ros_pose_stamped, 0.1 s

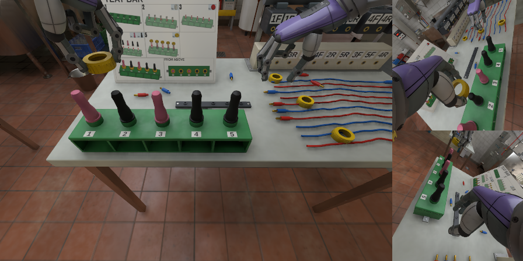R 530 -193 977, -1 0 -100, 28 96 0, 42, tips 15 18 125, 26 74 128, 7 75 126, -10 41 66. L 480 179 1037, 1 0 -100, -70 71 0, 44, tips 15 -16 124, 24 -74 125, 6 -76 125, -10 -43 56. Base. Head 0 50. Camera 198 0 1168, 64 0 -77, 0 -100 0
right_pose: {position: {x: 0.5304, y: -0.1933, z: 0.9767}, orientation: {x: -0.143, y: -0.990, z: -0.002, w: 0.003}}
right_gripper: {position: 0.0418}
right_thumb: {thumb_x: 0.0151, thumb_y: 0.0178, thumb_z: 0.1251}
right_index: {index_x: 0.0256, index_y: 0.0743, index_z: 0.1275}
right_middle: {middle_x: 0.0067, middle_y: 0.0751, middle_z: 0.1259}
right_ring: {ring_x: -0.0100, ring_y: 0.0405, ring_z: 0.0656}
left_pose: {position: {x: 0.4804, y: 0.1785, z: 1.0372}, orientation: {x: -0.380, y: 0.925, z: 0.000, w: 0.003}}
left_gripper: {position: 0.0436}
left_thumb: {thumb_x: 0.0150, thumb_y: -0.0164, thumb_z: 0.1245}
left_index: {index_x: 0.0238, index_y: -0.0740, index_z: 0.1253}
left_middle: {middle_x: 0.0058, middle_y: -0.0760, middle_z: 0.1252}
left_ring: {ring_x: -0.0099, ring_y: -0.0428, ring_z: 0.0560}
base: {forward: 0.0000, left: 0.0000, turn_left: 0.000}
head: {pan: 0.001, tilt: 0.874}

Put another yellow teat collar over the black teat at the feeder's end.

right_pose: {position: {x: 0.5566, y: -0.2424, z: 0.9577}, orientation: {x: -0.216, y: -0.976, z: 0.002, w: -0.002}}
right_gripper: {position: 0.0589}
right_thumb: {thumb_x: 0.0153, thumb_y: 0.0097, thumb_z: 0.1242}
right_index: {index_x: 0.0234, index_y: 0.0833, index_z: 0.1259}
right_middle: {middle_x: 0.0062, middle_y: 0.0840, middle_z: 0.1254}
right_ring: {ring_x: -0.0100, ring_y: 0.0406, ring_z: 0.0659}
left_pose: {position: {x: 0.4805, y: 0.1786, z: 1.0372}, orientation: {x: -0.380, y: 0.925, z: 0.000, w: 0.003}}
left_gripper: {position: 0.0286}
left_thumb: {thumb_x: 0.0152, thumb_y: -0.0314, thumb_z: 0.1223}
left_index: {index_x: 0.0227, index_y: -0.0683, index_z: 0.1245}
left_middle: {middle_x: 0.0065, middle_y: -0.0675, middle_z: 0.1232}
left_ring: {ring_x: -0.0099, ring_y: -0.0429, ring_z: 0.0559}
base: {forward: 0.0000, left: -0.0001, turn_left: 0.000}
